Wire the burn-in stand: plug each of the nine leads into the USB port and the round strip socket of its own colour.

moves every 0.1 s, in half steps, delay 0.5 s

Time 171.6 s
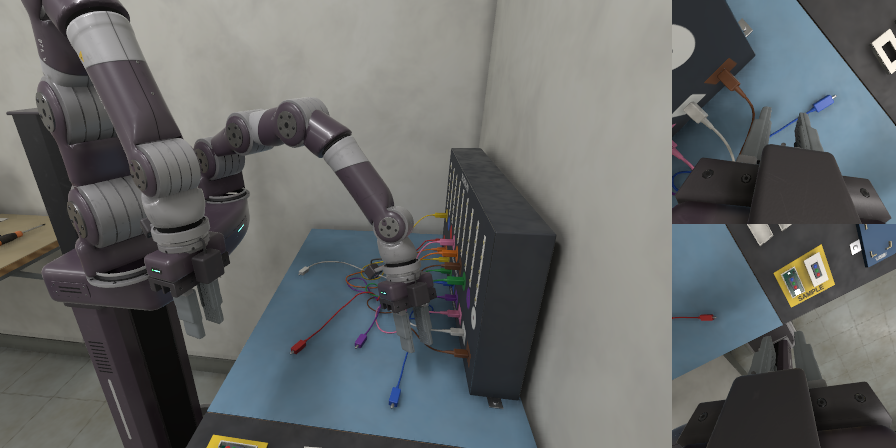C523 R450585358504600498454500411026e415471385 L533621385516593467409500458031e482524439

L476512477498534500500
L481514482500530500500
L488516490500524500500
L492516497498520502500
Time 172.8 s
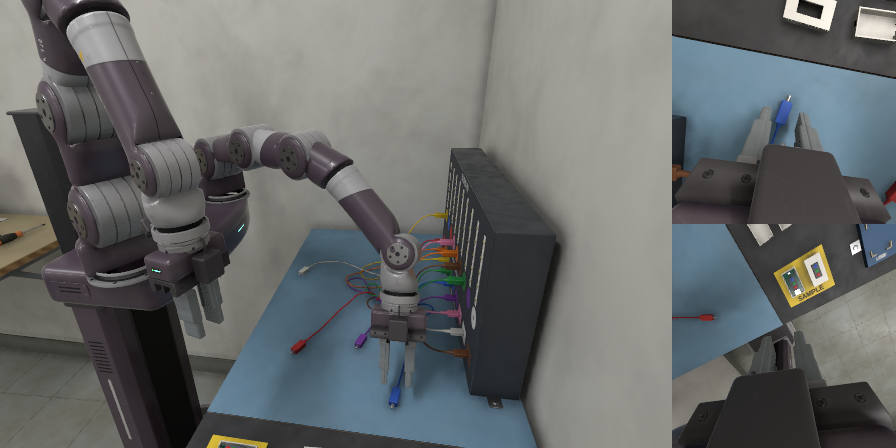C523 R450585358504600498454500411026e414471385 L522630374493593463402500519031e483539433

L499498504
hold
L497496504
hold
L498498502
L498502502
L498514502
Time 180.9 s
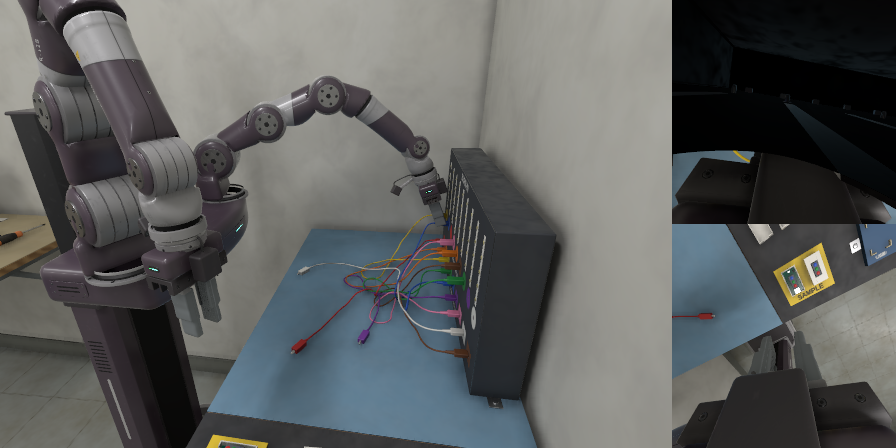C523 R449585359504600498454500411026e414472385 L572605494536593493482499402015e494515492

hold
L500498502500500500511
hold
L498498502
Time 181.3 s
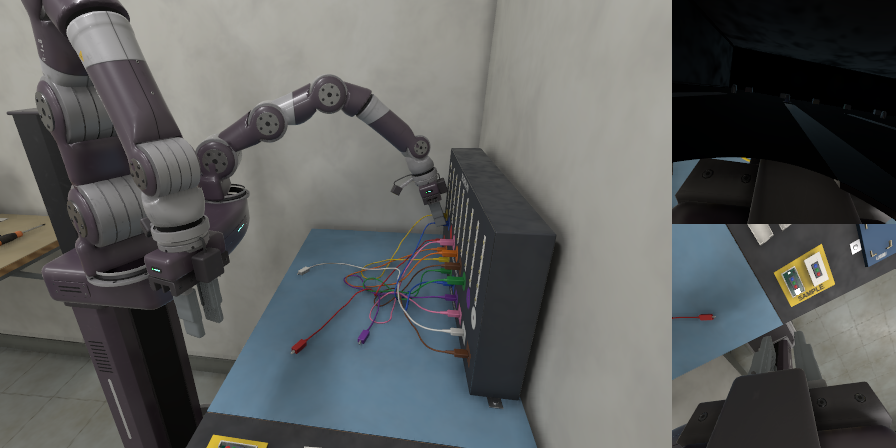C523 R450585358504600498454500411026e415472385 L572605494535593493482499402015e494514492

hold
L496494499
L488482500
L478470498500504500500
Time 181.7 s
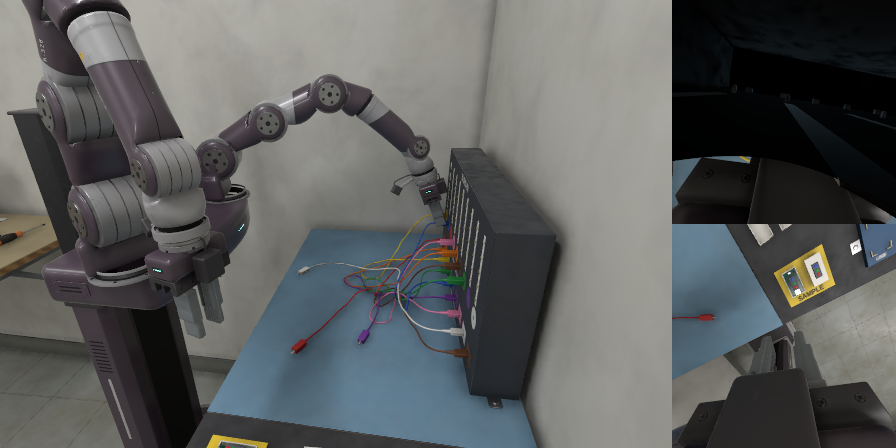C523 R450585358504600498454500411026e415472385 L572605494535593493482499402019e494514492

L466470484500516500500
L457478468502528500500
L455492455502534500500
L454504447500536500500
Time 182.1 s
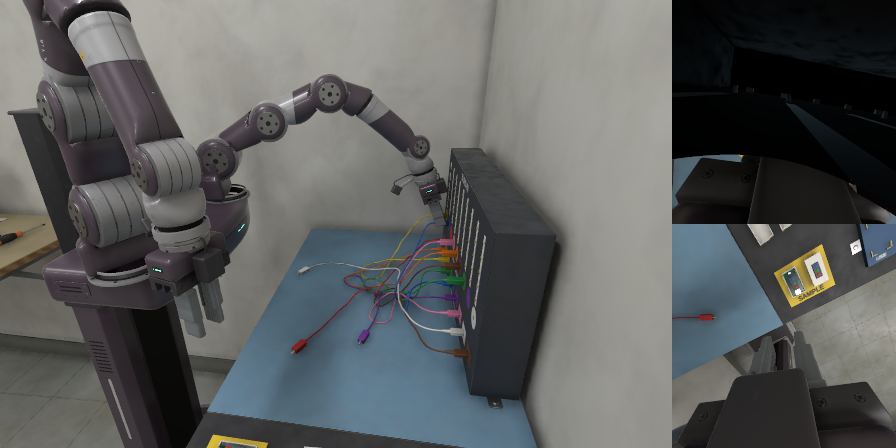C523 R450585358504600498454500411026e414472385 L572605494535593493482499402026e494514492

L453510443500538502500
L455514443500538502500
L455514443498536500500
L456514441498536500500
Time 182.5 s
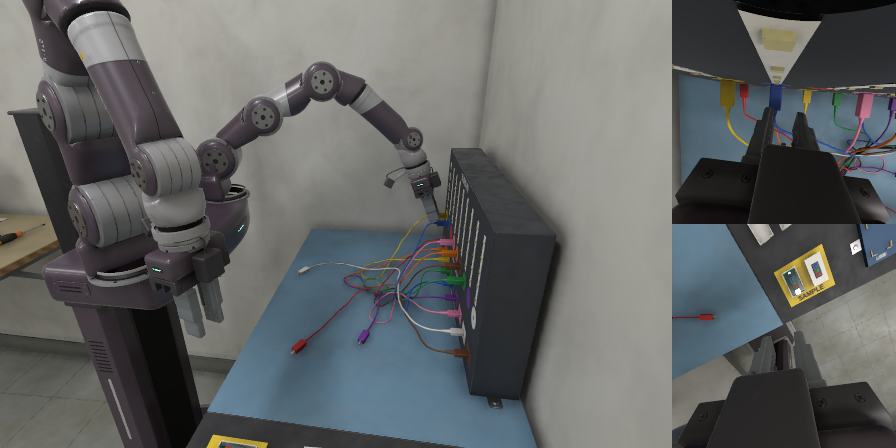C523 R450585358504600498454500411026e414472385 L564599490534593488468500405026e488505491

L455518443500538502500
L458518442500538500500
L459518444500536500500
L459516444500536500500
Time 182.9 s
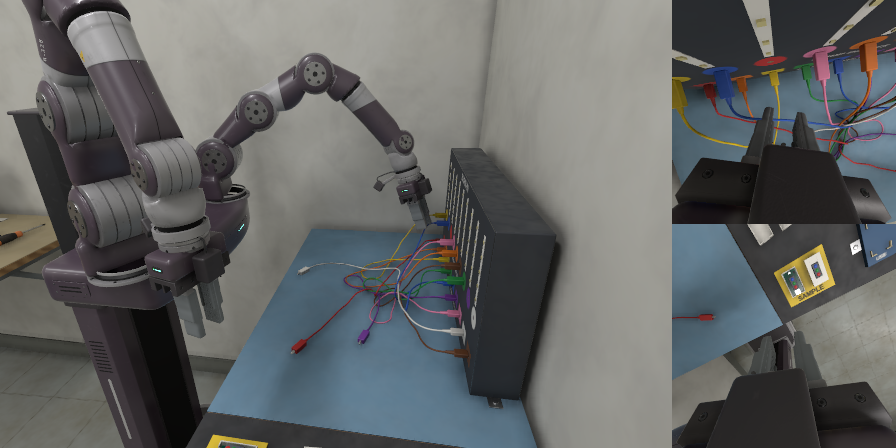C523 R450585358504600498454500411026e414472385 L556602479530593480445500416026e486502488

L459516444498536500500
L459518444498536502500
L459520444500536502500
L459520442500536500500
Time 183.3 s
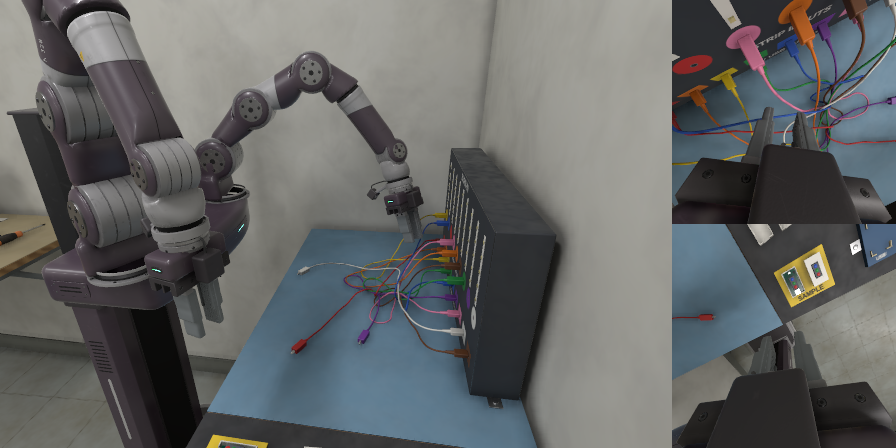C523 R450585358504600498454500411026e414472385 L546606466524593472424500435026e485502483

L459518444500536500500
L459518444498536500500
Re500502500 L459520444498536500500e508512465
L459520444500536500500
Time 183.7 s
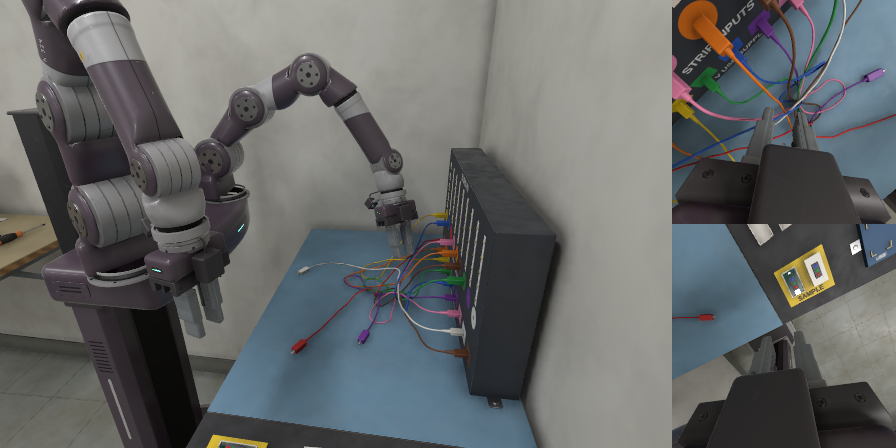C523 R450585358504600498454500411026e414472385 L538610453515593467409500459026e485503478

L461520444500536500500
L461520444498536500500
L461520446498536502500
L463520447498534502500
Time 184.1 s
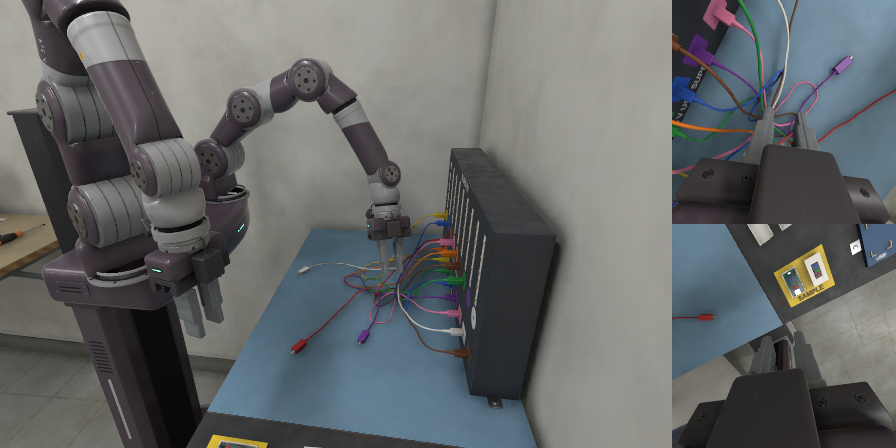C523 R450585358504600498454500411026e414472385 L529614440505593464401500486026e485506471

L466522453498532500500
L470522460500528500500
L479522472500522500500
L487522483498516500500
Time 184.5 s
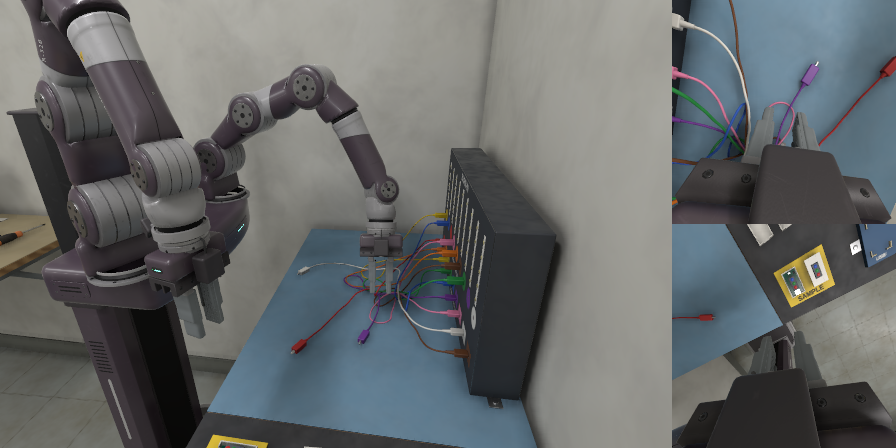C523 R450585358504600498454500411026e414472386 L520620428495593464401500514026e486509462

L493520495498510500500
L496514499500506500500
L498506502
hold
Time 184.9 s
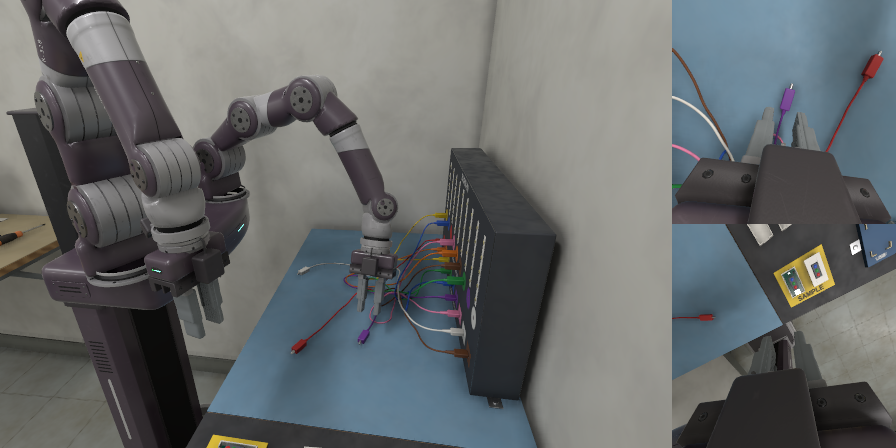C523 R450585358504600498454500411026e414472386 L513625417486593466407499538026e486515454

hold
hold
hold
hold
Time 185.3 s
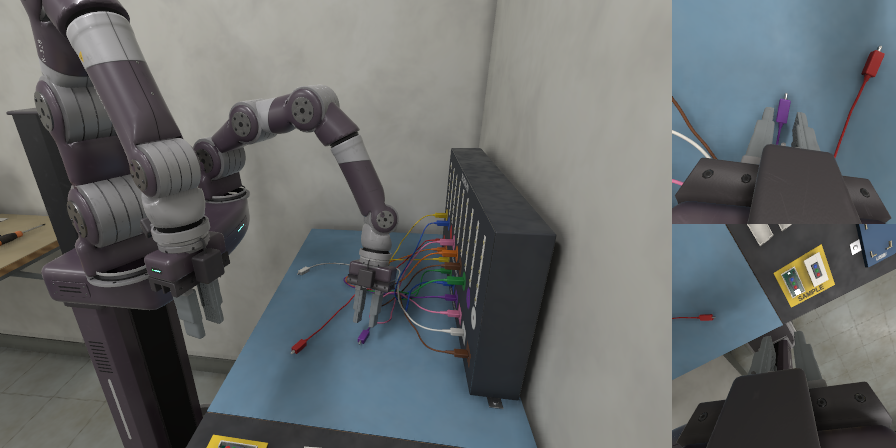C523 R450585358504600498454500411026e414472386 L511629414482593467411499546026e487519452

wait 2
L498514502
L496528501
L498530502
L500524502
L498518502
L500510500
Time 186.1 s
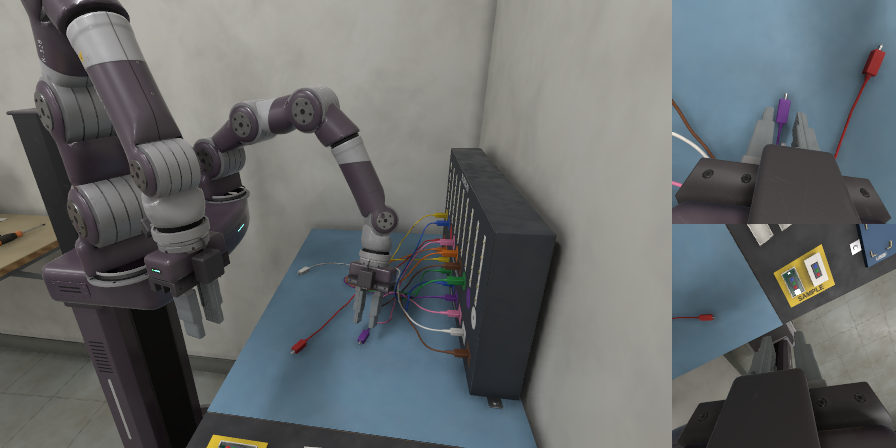C523 R450585358504600498454500411026e414472386 L511630414483593467411500546026e487519452

L498504502
L498502502
hold
hold
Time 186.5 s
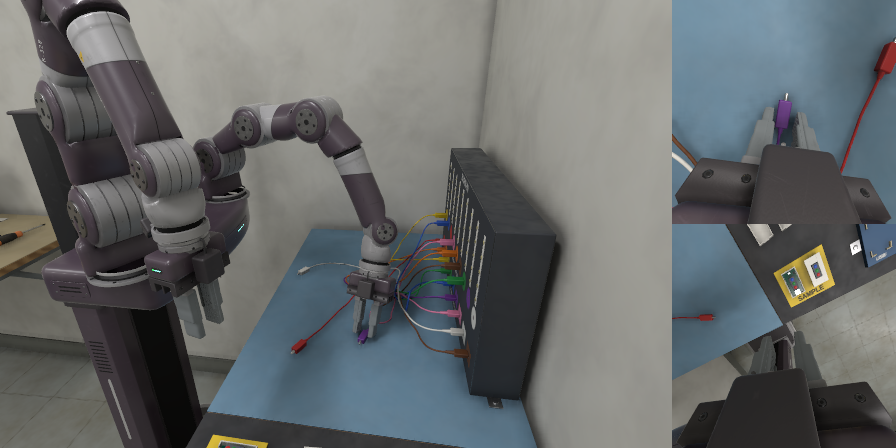C523 R450585358504600498454500411026e414472386 L511636415482593467411499546026e489524451

L498502502500500500474
hold
hold
hold
hold
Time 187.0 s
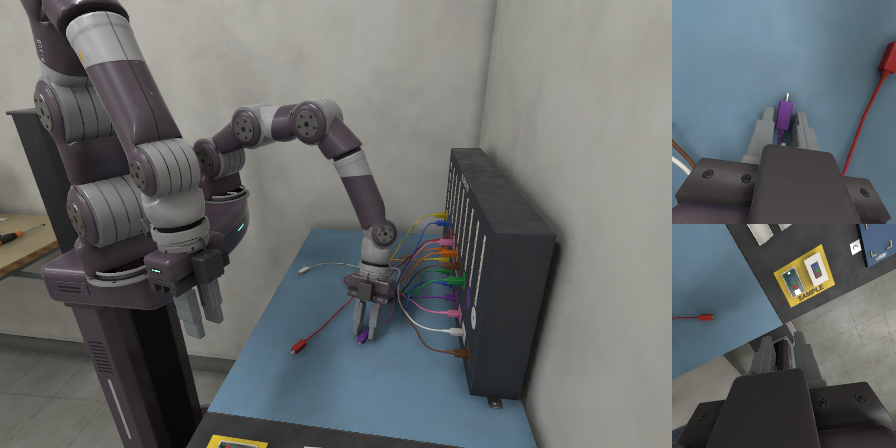C523 R450585358504600498454500411026e414472385 L511637414483593467411500546026e489525451

hold
L498486502500498500500
L498468502500494500500
L498460502500484500500
L498464502500472500500
L504464501500466500500
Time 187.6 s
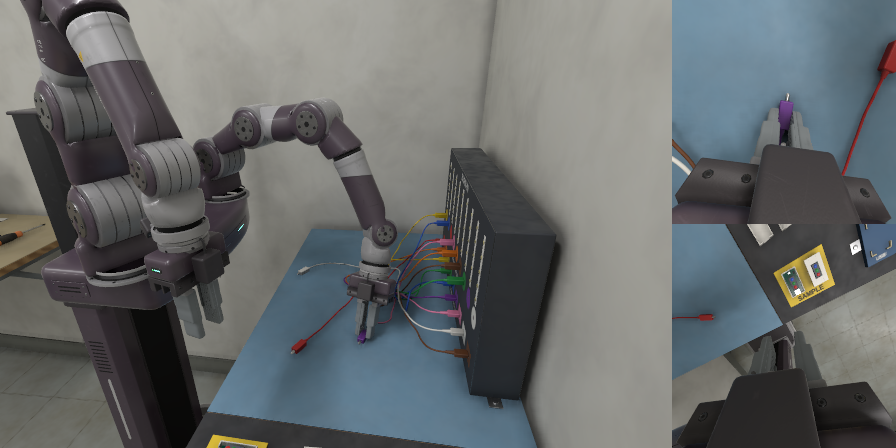C523 R450585358504600498454500411026e414472385 L511637414482593467411500546015e489525451

L509464497500464500500
L517470495500464500500
L523474494500464500500
L525476494500464500500
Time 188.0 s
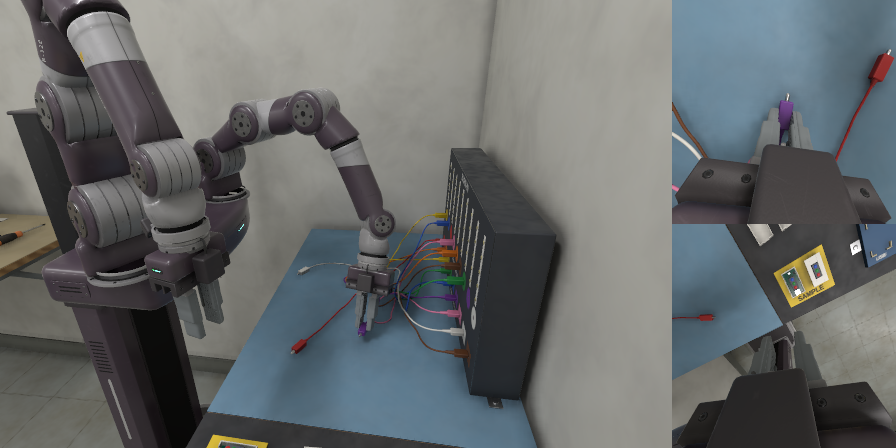C523 R450585358504600498454500411026e414472386 L511631414486593466407500538015e487520452

L525478494500464498500
L528478493500464498500
L528476493498464500500
L528476493498464500500
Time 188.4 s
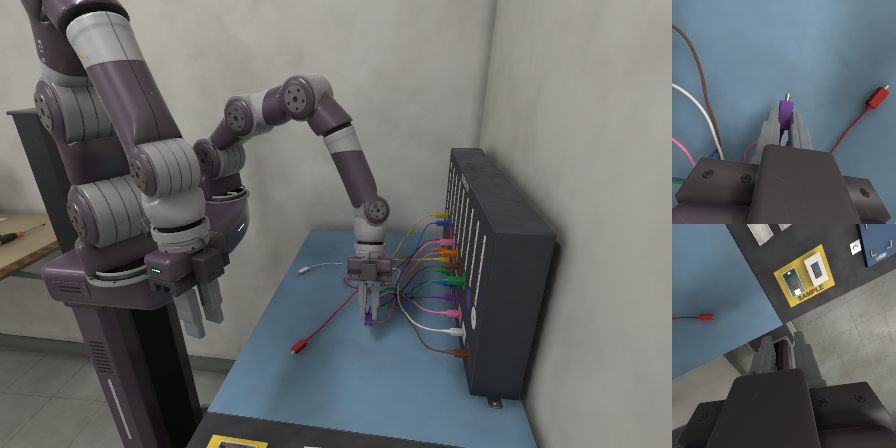C523 R450585358504600498454500411026e414472386 L514624414496593463401500511015e484513453

L528476493500464498500
L526478492500464500500
L526478490500464500500
L528476491500464500500
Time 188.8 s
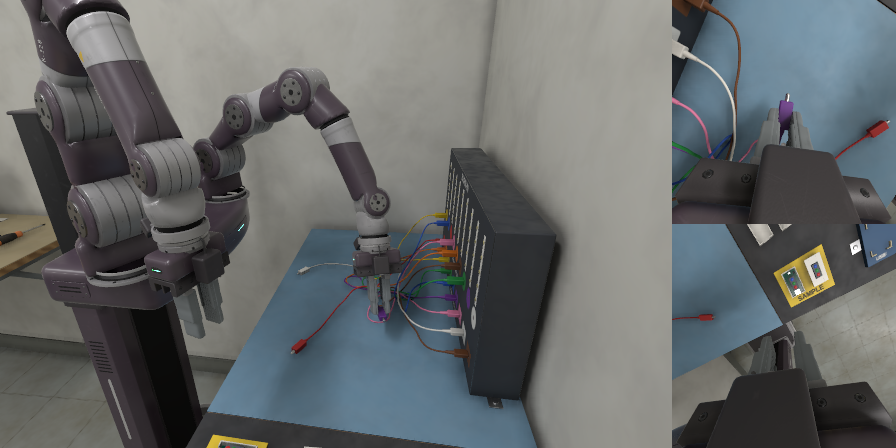C523 R450585358504600498454500411026e414472386 L521619412507593464402500479015e482509452

L528476493498464498500
L528476493498464498500
L526476490498464500500
L528476491498462500500
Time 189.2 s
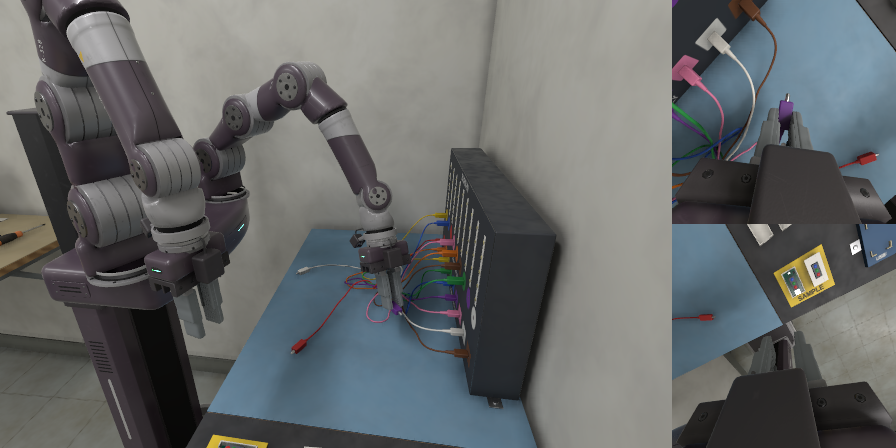C523 R450585358504600498454500411026e414472386 L528614410517593468412500453015e480507451

L526478492500462500500
L526478492500462502500
L528476493498464500500
L528480493500464500500
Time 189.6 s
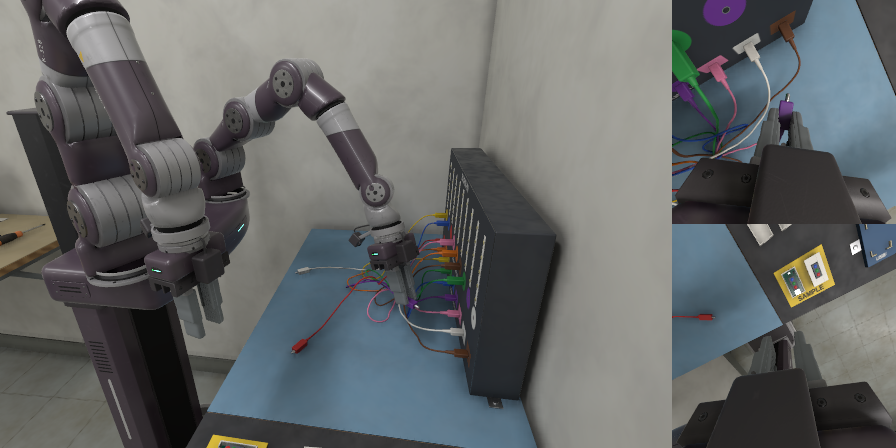C523 R450585358504600498454500411026e414472386 L533610408525593473426500433015e479506449

L528484493500464500500
L525492494498468500500
L523500496498472500500
L519504497500478500500
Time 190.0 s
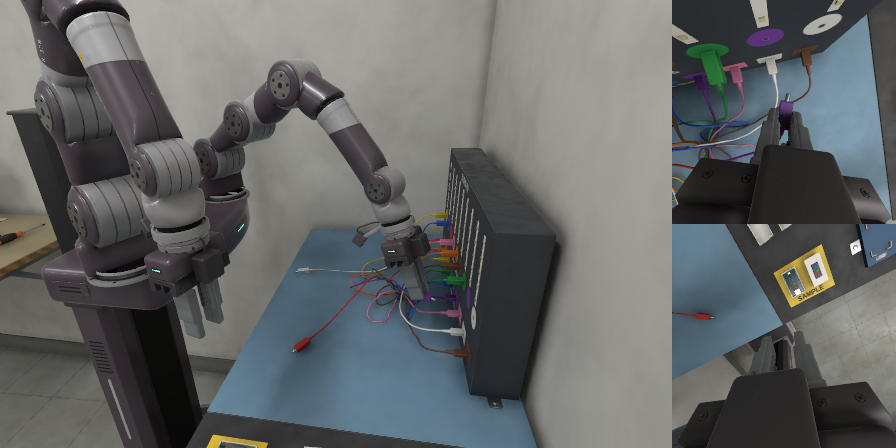C523 R450585358504600498454500411026e414472386 L540605406531593481447500415015e478506447

L514506499500482500500
L510504500
L506504499498496500500
L504500499
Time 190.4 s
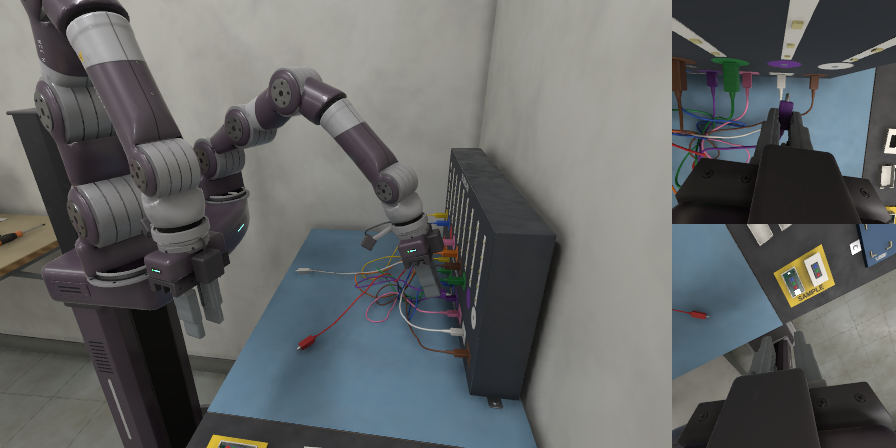C523 R450585358504600498454500411026e414472386 L546603405534593489471500404015e479510444

L500498502500498498500
hold
L498498502500500500500
hold
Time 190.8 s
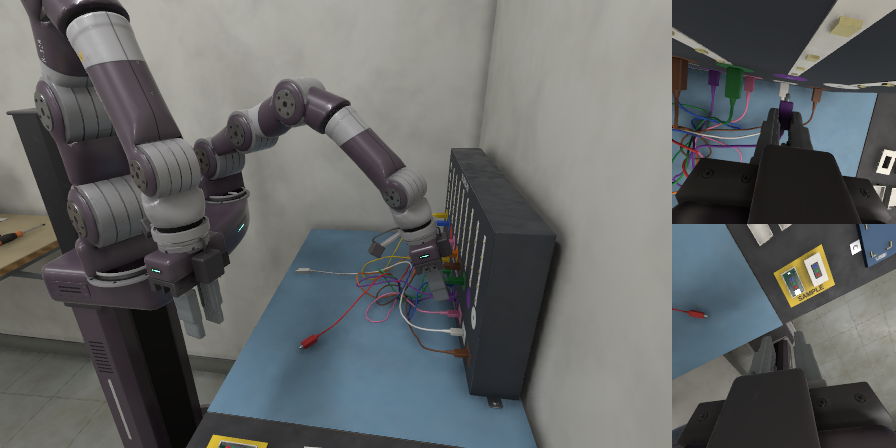C523 R450585358504600498454500411026e414472386 L549605404535593493481500402015e481514442

hold
L504500503
L510500502500500502500
L516500501
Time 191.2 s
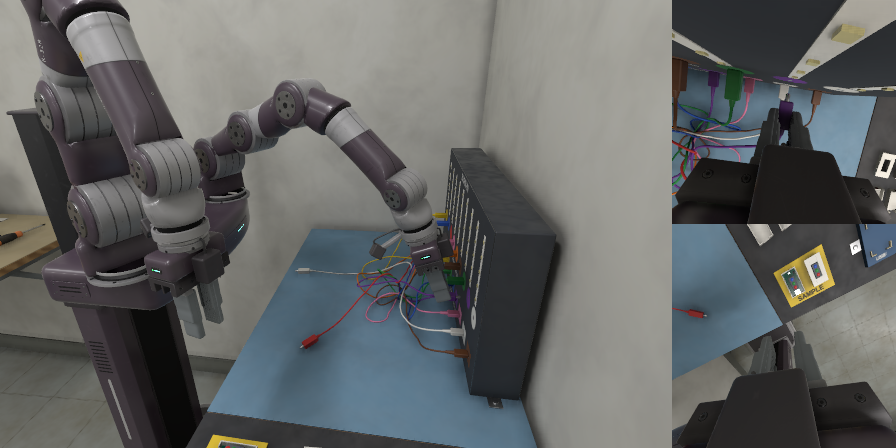C523 R450585358504600498454500411026e414472386 L550605404536593494482500402015e481515442

L516498499
L514498499500500498500
L512496500
L516494499499500496500
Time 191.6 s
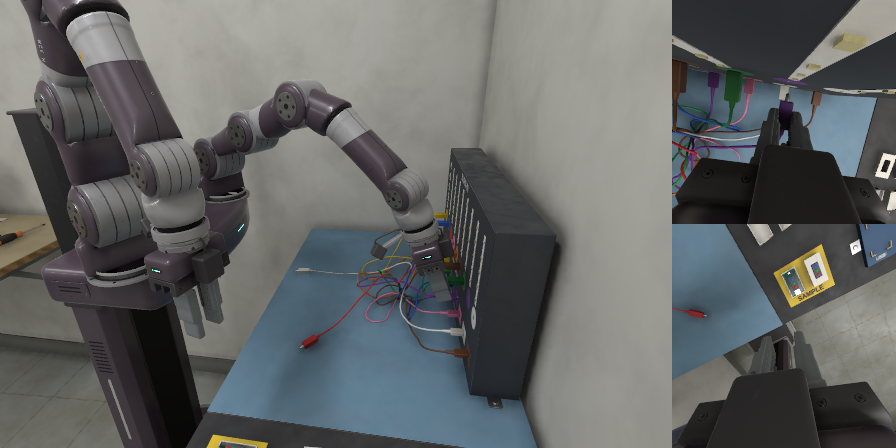C523 R450585358504600498454500411026e414472386 L550605404535593494482500402015e482516442

L527494499499500494500
L533494498497500491500
L537494496496498489500
L533492498498498489500
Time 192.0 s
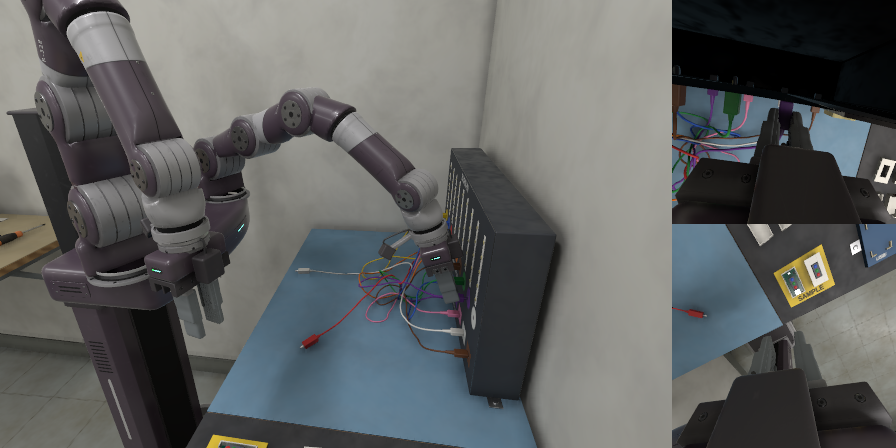C523 R450585358504600498454500411026e414472386 L554605404535594494482501402015e483519442

L529492499
L518494501499500494500
L508496503498500498500
L501498504500500500500
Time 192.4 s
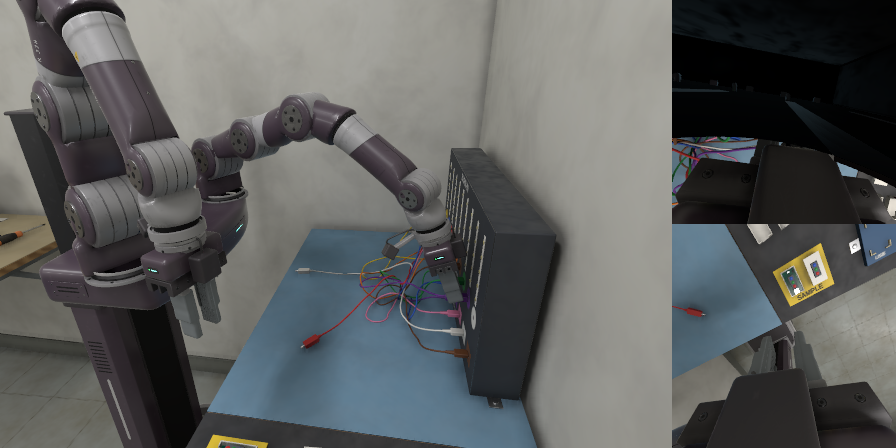C523 R449585358504600498454500411026e414472385 L556605403535593494482500402015e485522442

L499498504
hold
hold
L499498504500500500511
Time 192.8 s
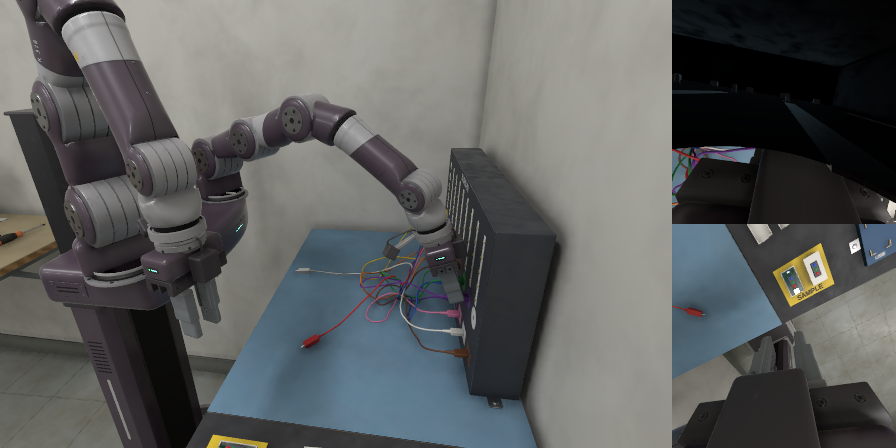C523 R449585358504600498454500411026e414472385 L556605403535593494482501402015e485522442

hold
hold
hold
L493490503
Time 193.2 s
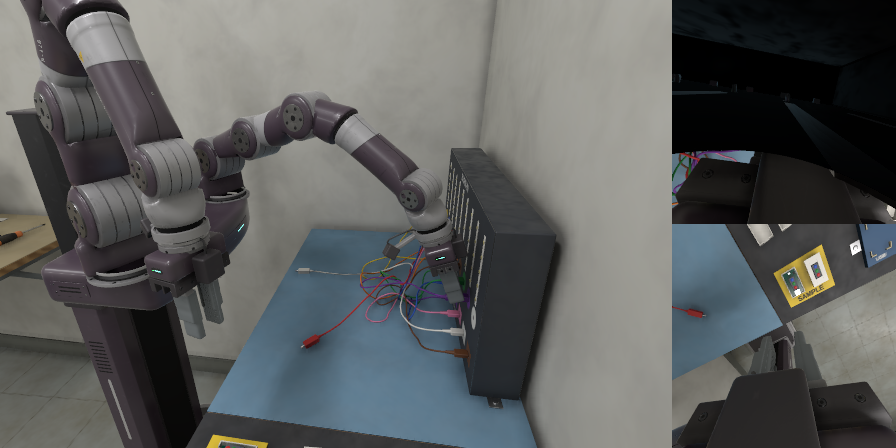C523 R450585358504600498454500411026e414472385 L556605403535593494482500402015e484521442

L485476503500502500500
L477470506500510500500
L470474507500524500500
L466482506500532500500
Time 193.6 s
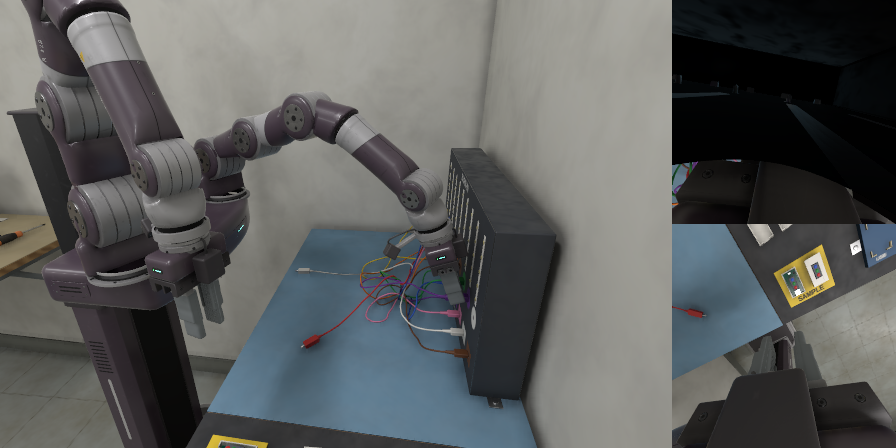C523 R450585358504600498454500411026e414472386 L556605403535593494482500402026e484521442

L462492508500536500500
L458500507500538500500
L458504507500538500500
L458508507500536500500
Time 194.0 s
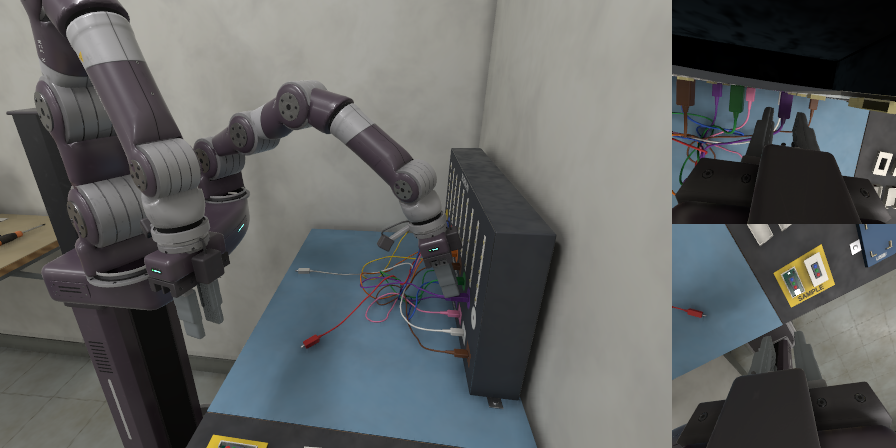C523 R450585358504600498454500411026e414472386 L552601404535593492476500403026e482516443

L460510507500536500500
L460510505500538500500
L460510505500538500500
L458512507502538500500
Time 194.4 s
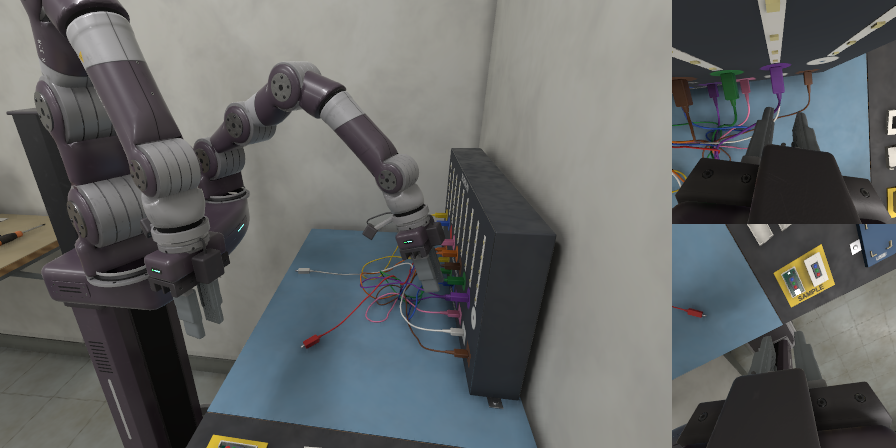C523 R450585358504600498454500411026e414472386 L543600405531593481447501415026e478506447

L460512505502538500500
L460514505500538502500
L460512505500538502500
L460514507500538500500
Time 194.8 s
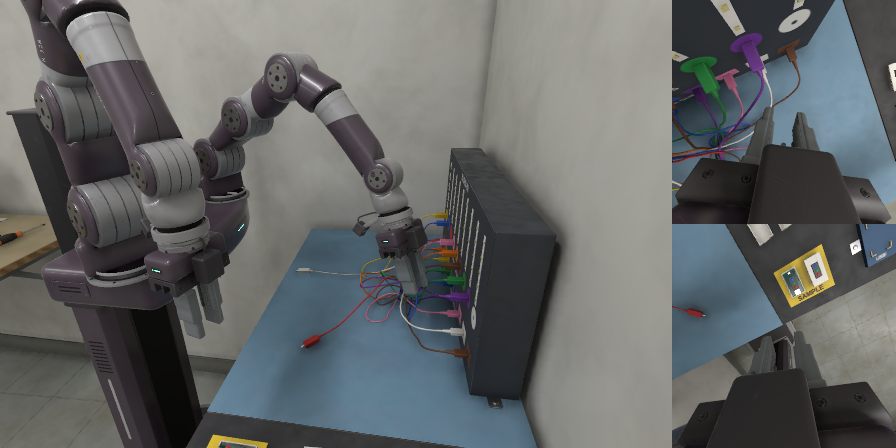C523 R450585358504600498454500411026e414472386 L535602406526593474428500431026e477503449

L460514507500538500500
L460514505500538500500
L460514505500538500500
L462514506500538500500
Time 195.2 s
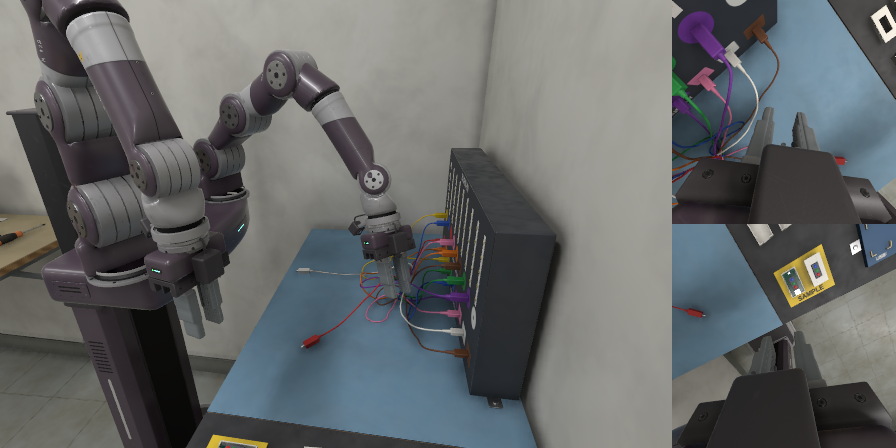C523 R450585358504600498454500411026e414472386 L526605406517593468411500455026e476502451

L460514505500538500500
L460514505500538500500
L460516505500538502500
Re500502500 L460516505500538500500e508504491
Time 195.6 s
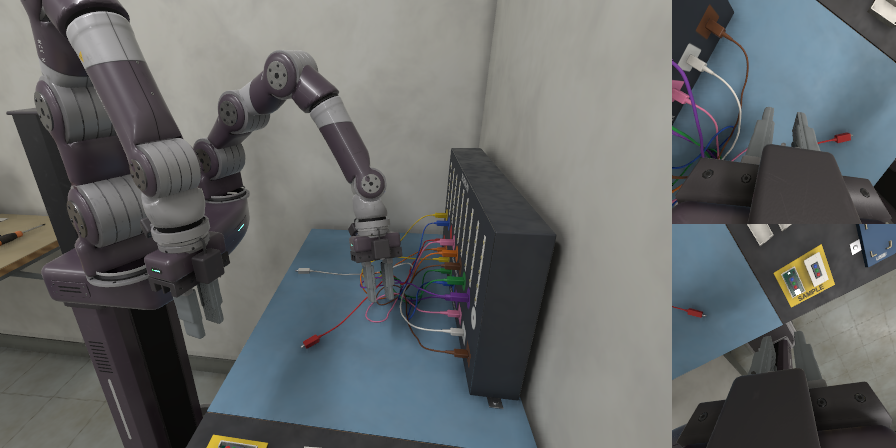C523 R450585358504600498454500411026e414472386 L517609407506593464401500486026e476502452

L460514505500536500500
L460514505500538500500
L460516505500538500500
L461516503500538500500
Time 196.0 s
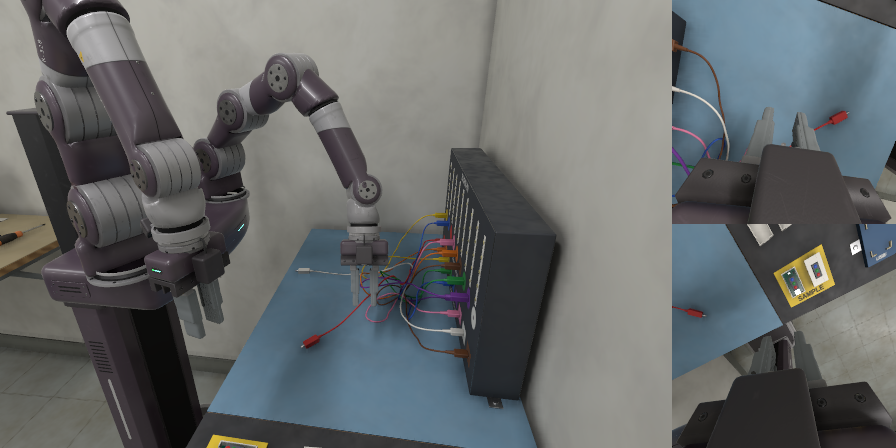C523 R450585358504600498454500411026e414472385 L510612408496593463401500511026e477503451

L461516503500538502500
L460516505500538502500
L462516506500536500500
L460518505500536500500
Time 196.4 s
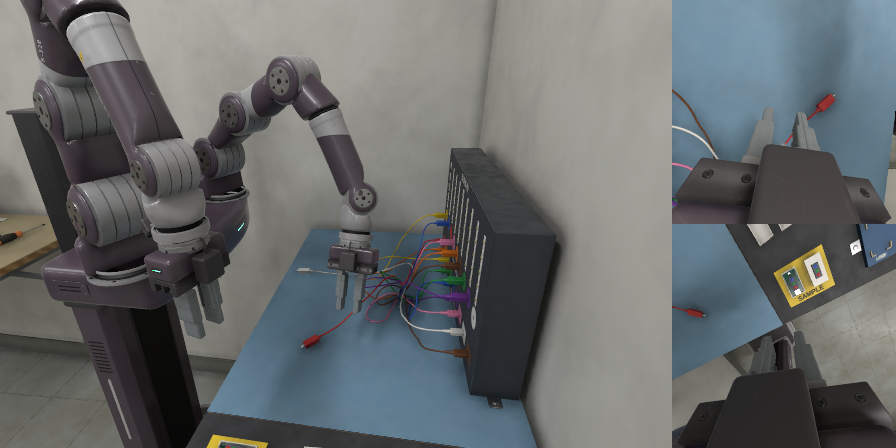C523 R450585358504600498454500411026e414472386 L500617409485593466409501543026e478505449

L463518504500536500500
L467518504500534500500
L471520503500532500500
L479518502500526500500
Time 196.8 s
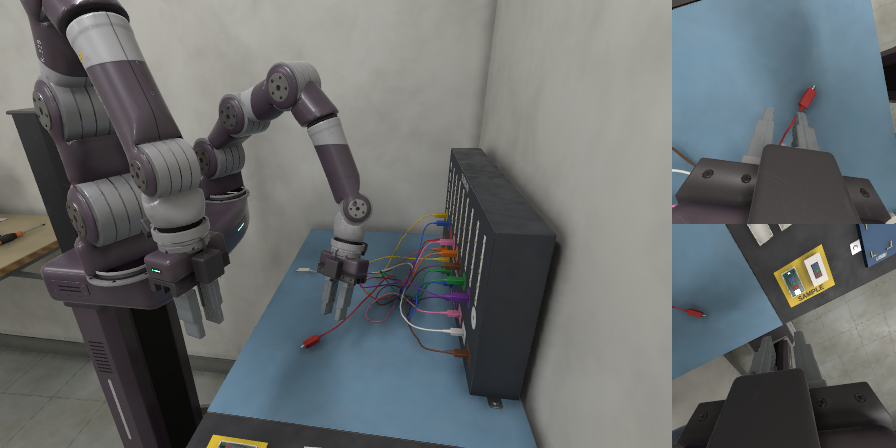C523 R450585358504600498454500411026e414472386 L493620409476593471423500564026e478507447

L487518502500520500500
L493516503500516500500
L498512502500508500500
L498508502500504500500
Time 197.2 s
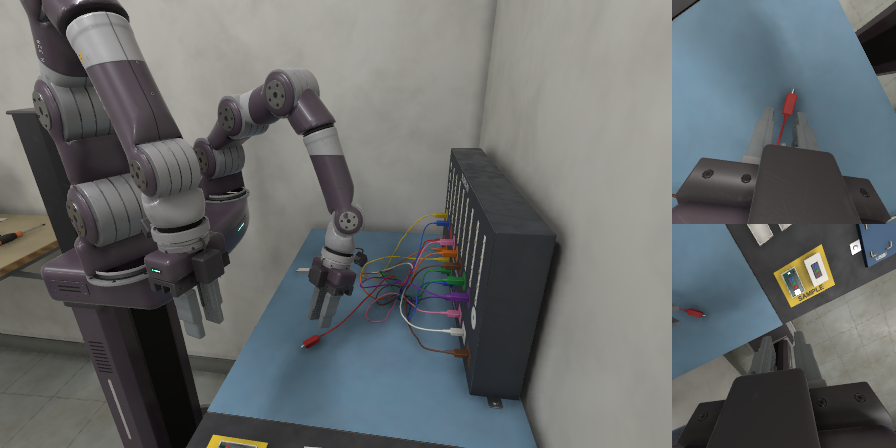C523 R450585358504600498454500411026e414472386 L485625410469593479443500582026e477510443

L498504502
hold
hold
L497506504500494500500
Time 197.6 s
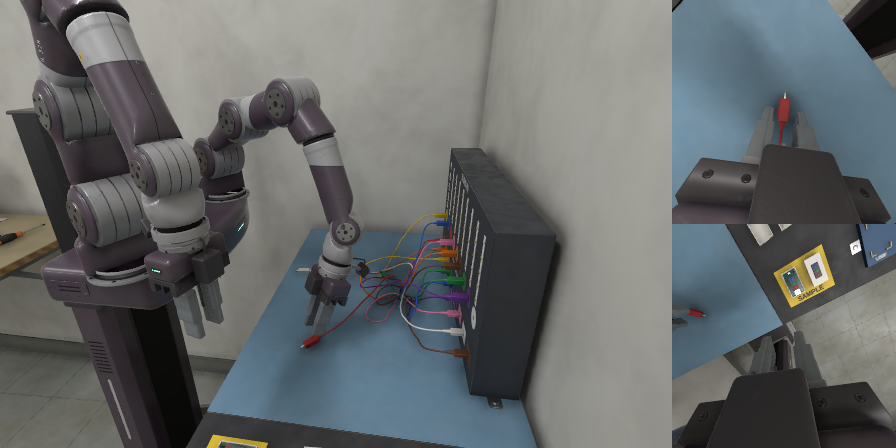C523 R450585358504600498454500411026e414472386 L483629410466593484456500590026e477514441

L495514503500490500500
L495518503500490500500
L497520504500492500500
L498520502
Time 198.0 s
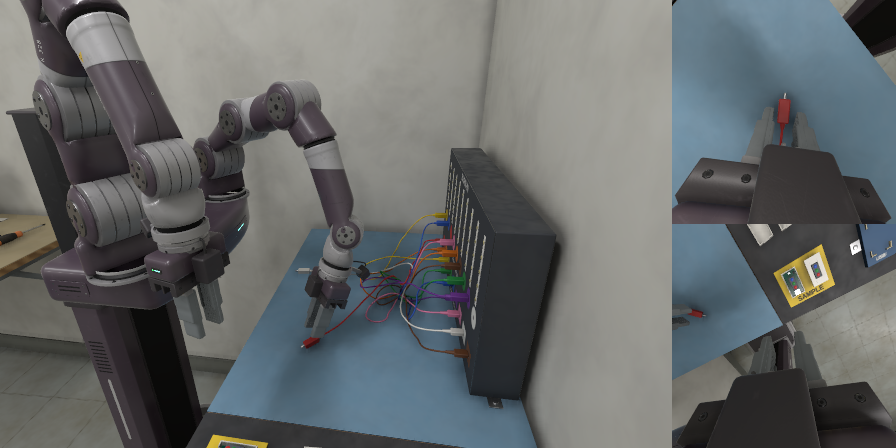C523 R450585358504600498454500411026e414472386 L483630410466593484457500590026e478516440

L498518502
L498512502
L498510502
hold
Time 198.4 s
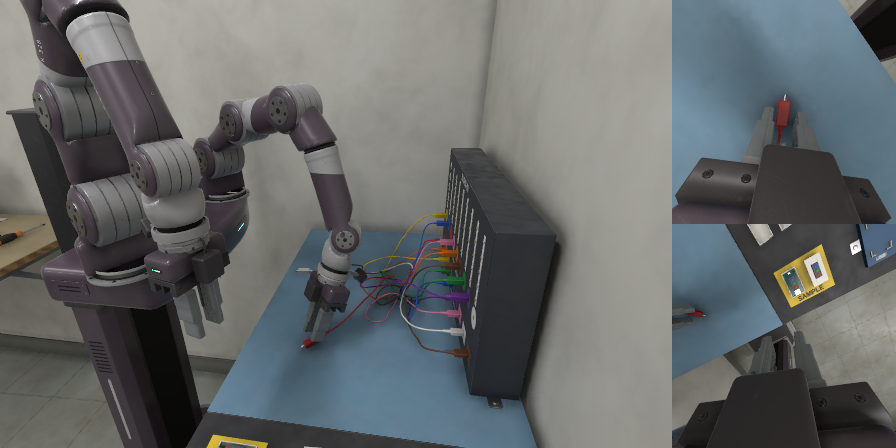C523 R450585358504600498454500411026e414472386 L483633410467593482452499587026e478517440

hold
L500502502500500500474
hold
hold
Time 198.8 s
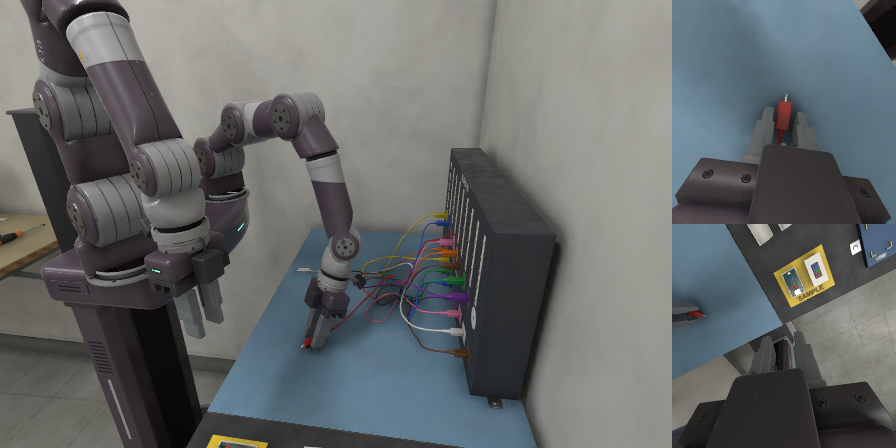C523 R450585358504600498454500411026e414472386 L483637410467593482451500587026e479521439

hold
hold
hold
L497484504500498500500
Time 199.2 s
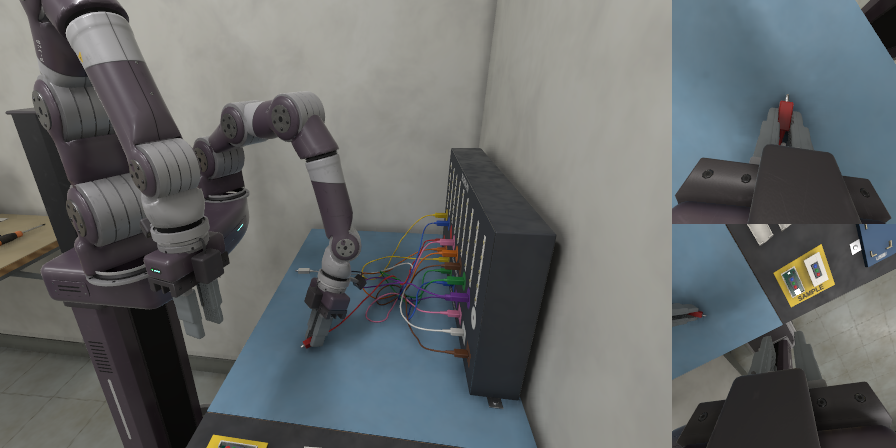C523 R450585358504600498454500411026e414472386 L483637410467593482451500587015e480521439

L497466504500494500500
L503452507500484500500
L510448514498472502500
L522458526498466502500
L534472537500464502500
L539480541500464502500
L539484545498464502500
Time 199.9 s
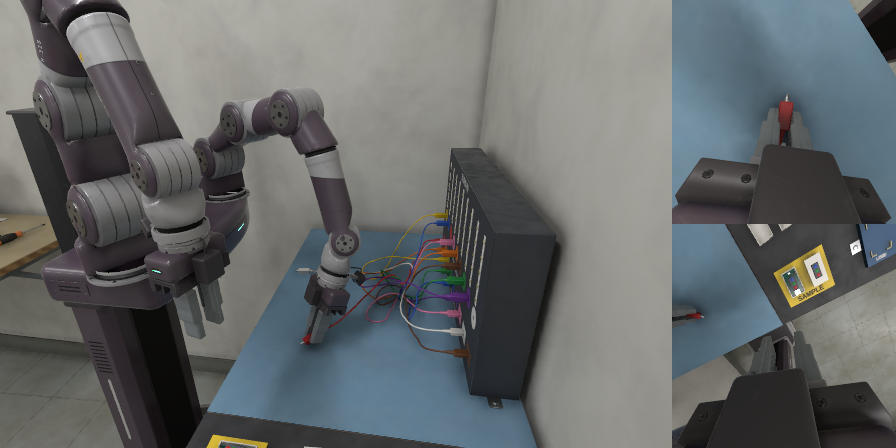C523 R450585358504600498454500411026e414472386 L483632410468593480447500585015e478515441

L538484547498464502500
L536484547498464502500
L536484547500464500500
L537484545500464500500
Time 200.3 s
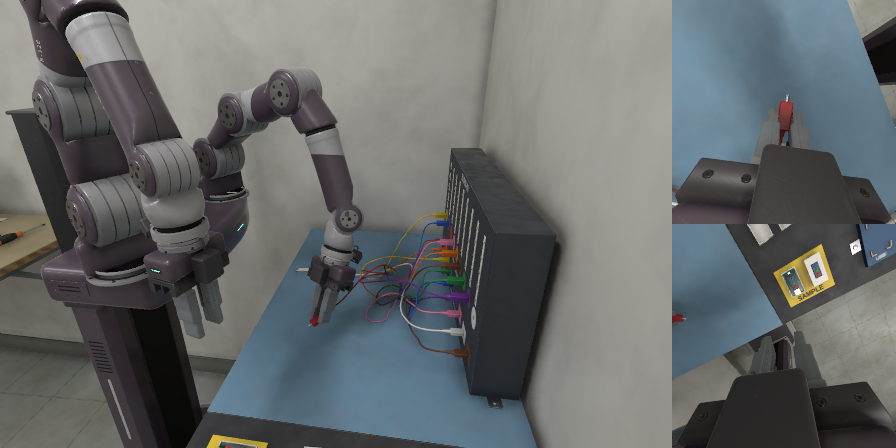C523 R450585358504600498454500411026e414472386 L488625415473592472429500571015e479510448

L536486547498464502500
L536484547498464500500
L536484547498464500500
L535484545498464500500
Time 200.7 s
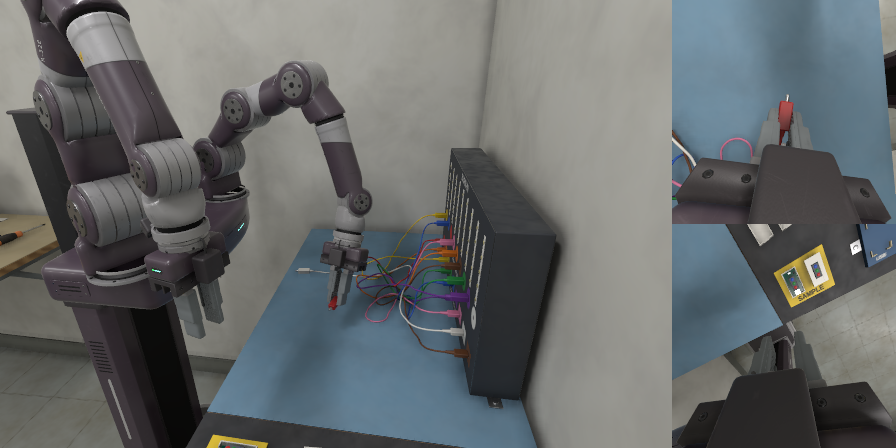C523 R450585358504600498454500411026e414472386 L497622425480591464412500548015e482506458

L535484545498464500500
L536484547500464500500
L536486547500464500500
L536486547498464500500
